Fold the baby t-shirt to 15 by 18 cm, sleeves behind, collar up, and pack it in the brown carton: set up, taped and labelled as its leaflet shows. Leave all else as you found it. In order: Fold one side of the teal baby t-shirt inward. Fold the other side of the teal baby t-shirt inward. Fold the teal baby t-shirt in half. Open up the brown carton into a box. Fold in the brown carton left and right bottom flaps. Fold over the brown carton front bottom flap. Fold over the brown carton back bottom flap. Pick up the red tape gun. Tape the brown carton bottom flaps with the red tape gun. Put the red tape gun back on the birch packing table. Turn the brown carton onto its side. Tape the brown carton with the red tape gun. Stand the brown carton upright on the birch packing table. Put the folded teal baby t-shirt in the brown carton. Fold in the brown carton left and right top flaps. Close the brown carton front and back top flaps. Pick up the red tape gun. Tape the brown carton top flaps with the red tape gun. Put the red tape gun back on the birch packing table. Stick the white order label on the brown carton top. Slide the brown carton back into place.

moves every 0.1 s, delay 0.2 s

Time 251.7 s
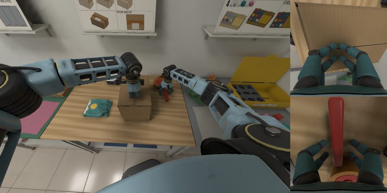C551 R541653385500600504400500491054t518465631i519535631m481535631r481465631e574579316 L487605342500598521497479598004t518510631i519490631m481490631r481510631e428536283 E480552

Li500497501
Rt500505500i500495500m500495500r500505500
L499502498
Rt500505500i500495500m500495500r500505500
Rt500505500i500495500m500495500r500505500
Rt500505500i500495500m500495500r500505500 L499502499
Rt500505500i500495500m500494500r500505500 Lm500499500
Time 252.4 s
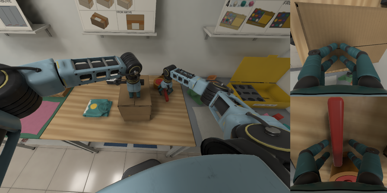C551 R541653385500600504400500491045t518470631i519531631m481531631r481469631e574579316 L487605342500598521497479598004t518510631i519490631m481490631r481510631e428536283 E480552

Rt500505500i500494500m500494500r500505500
Rt500505500i500494500m500494500r500506500
Rt500504501i500494500m500494500r500506500
Rt500504500i500494500m500494500r500506500
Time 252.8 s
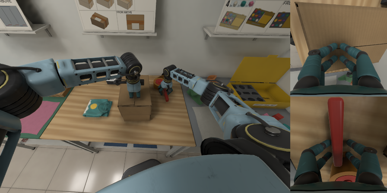C551 R541653385500600504400500491034t518476631i519526631m481525631r481474631e574579316 L487605342500598521497479598004t518510631i519490631m481490631r481510631e428536283 E480552

Rt500505500i500494500m500494500r500506500
Rt500503500i500494500m500494500r500506500
Rt500500499i500494500m500494500r500506500
Rt500503499i500496499m500496499r500504499
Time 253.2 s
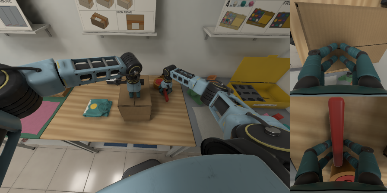C551 R541653385500600504400500491022t518480631i519519631m481518631r481480631e574579316 L487605342500598521497479598004t518510631i519490631m481490631r481510631e428537283 E480552

Rt500514495i500481492m500481492r500520492
Rt500523490i500469482m500468482r500534481
Rt500527486i500462475m500462474r500540474
L499503499
Rt500525487m500463475r500538475
Li500497502
L499504499
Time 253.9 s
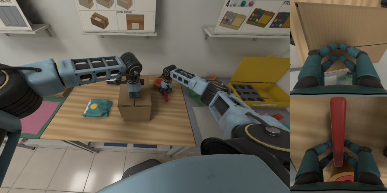C551 R541653385500600504400500491015t518484630i519515631m481515631r481484631e574579316 L487605342500598521497479598004t518510631i519490631m481490631r481510631e428537283 E480552

Lm500500501
L499504499
L499504499m500499501
Lm500499501
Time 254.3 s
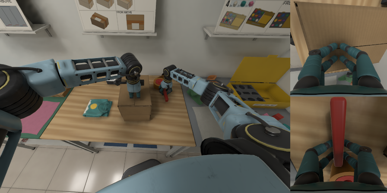C551 R541653385500600504400500492015t519484630i519515631m481515631r481484631e574579316 L487606342500598521497479598004t518510631i519490632m481490631r481510631e428537283 E480552

hold
Li500497501
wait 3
Li500497500m500498501
hold
R499498499
Li500497501
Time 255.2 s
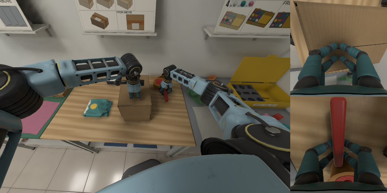C551 R541653385500600504400500492015t519484630i519515631m481515631r481484631e574579316 L487606342500598521497479598004t518510631i519490631m481491631r481510631e428537283 E480552

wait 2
R499495498
R499491497
R500486497t500524488i500463475
R500483496 Li500497502
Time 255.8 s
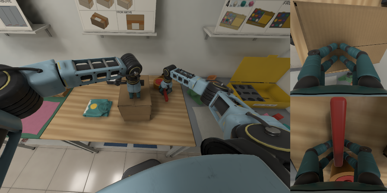C551 R541652384500600504400500491015t519484630i519515631m481515631r481484631e574579316 L487606342500598521497479598004t518510631i519490631m481490631r481510631e428537283 E480552

R499480496
R499479496 Lm500498501
R499478496
R499479496
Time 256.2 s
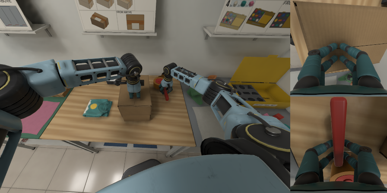C551 R541648383500600503400500491015t519484630i519515631m481515631r481484631e577577315 L487606342500598521497479598004t518510631i519490631m481490631r481510631e428537283 E480552

R500481497 Lm500498500
R500485497
R499489498
hold
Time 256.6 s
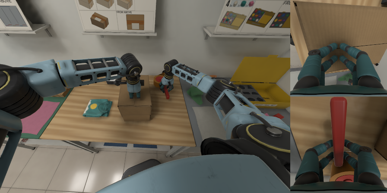C551 R541642383500600503400500491015t519484630i519515631m481515631r481484631e579575315 L487606342500598521497479598004t518510631i519490631m481490631r481510631e428537283 E480552

Li500498501
hold
Lm500497501
hold
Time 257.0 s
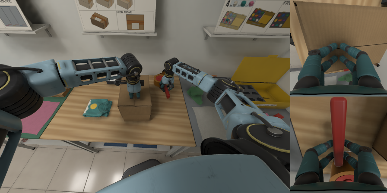C551 R541640382500600503400500491015t519484630i519515631m481515631r481484631e580575315 L487606342499598521497479598004t518510631i519490631m481490630r481510631e428537283 E480552

R498495498501500501500 Lm500497502
R496489497500501503500e502495502
R494482496499503504500e502493503 L499503498
R493476495497504505500e502491503
R492472494496505506500
R490469494496505507500
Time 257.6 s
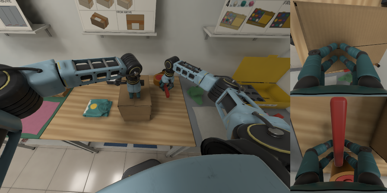C551 R539637382498600501400498493015t519484630i519515631m481515631r481484631e580573315 L487606342500598521497479598004t518510631i519490631m481490631r481510631e428537283 E480552

R489466493495506508500t500523489m500462474 L499504499
R488463493495506508500
R488461493494507509500
R487461494493508509500
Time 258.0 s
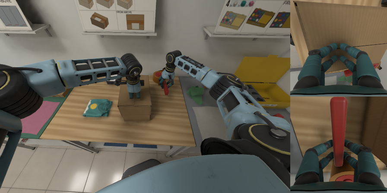C551 R536627380490599496401490500015t519484630i519515631m481515631r481484631e581571316 L487606342499598521497479598004t518510631i519490631m481491631r481510631e428537283 E480552

R486462494492508510500 L499504499m500496502
R485463495491509511500 L499505499
R485466495491509512500 L499505499500499500500
R485468496491510512500
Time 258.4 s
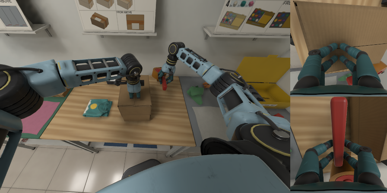C551 R532615378479597488402480510015t519484630i519515631m481515631r481484631e581568317 L487606342499598521497479598004t518510631i519490631m481491631r481510631e428537283 E480552

R485469497491510512500 L499505499500498500500m500495502
R485470498491510512500 L499505499500497500500
R485471500491510512500 L498505499500497500500i500496502
R485472500491510512500 L498505499500497500500
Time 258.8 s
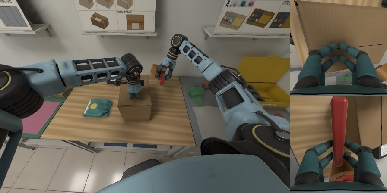C551 R527605377465592480408470523015t519484630i519515631m481515631r481484631e579566319 L487607342499598521496479598003t518510631i519491631m481491631r481510631e429537283 E480552

R485473501491510512500 L498505499500497500500
R485473502491510512500 L498505499500497500500i500495502
R485474503491510512500 L499505499500496500500m500494502
R486474503491510512500 Li500494502
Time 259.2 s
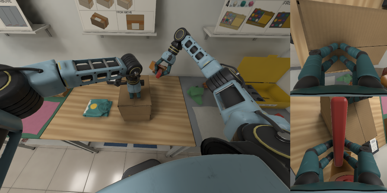C551 R522596377450583475416461538015t519484630i519515631m481515631r481483631e576565320 L487607342499598521493479598002t518510631i519492631m481491631r481510631e429537283 E480552

R485476504491510512500 L499505499500496501500
R486477504491510512500 Li500493502
R486478505491510512500 L499505499500496500500
R487478505491510512500t500522490i500462474r500539474
